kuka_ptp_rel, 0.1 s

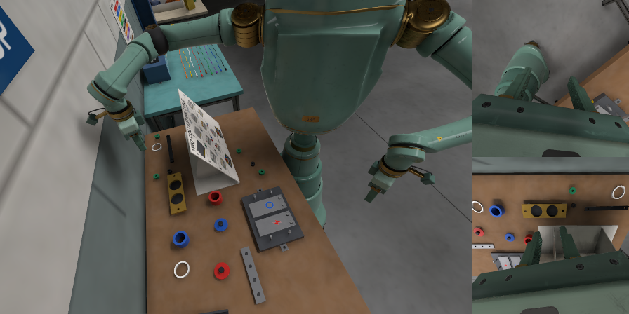R joints 69 82 -68 88 122 -109 88, 389 -547 303, 0 0 -100, -74 -68 0, 32. L joints 54 53 -82 118 90 -98 153, 337 225 142, -1 0 -100, 84 -54 0, 66. Torso joints 513. Base. Camera 802 -66 806, -61 -23 -76, -24 97 -10

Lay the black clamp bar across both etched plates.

R: PTP_REL {A1 -2.04, A2 1.90, A3 -0.81, A4 0.77, A5 -0.66, A6 3.29, A7 -6.59}
